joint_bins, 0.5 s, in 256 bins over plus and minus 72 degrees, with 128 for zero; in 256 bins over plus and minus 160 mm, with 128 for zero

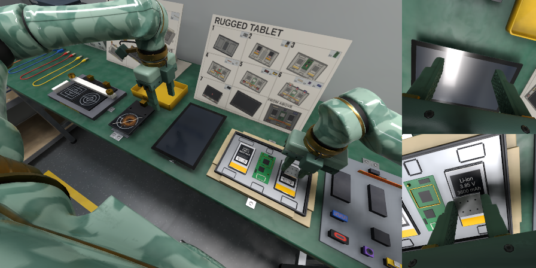R joints 88 29 -82 109 -141 116 40, 460 -90 856, 0 0 -100, 0 -100 0, 33. L joints 111 67 -95 116 130 -111 -5, 455 320 934, 0 0 -100, 100 1 0, 66. Torso joints 238. Base. Camera 175 36 1264, 53 29 -80, 49 -87 0

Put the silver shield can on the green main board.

129 109 126 110 128 128 130 53 128 128 128 128 128 128 128 152 128 128 128 128
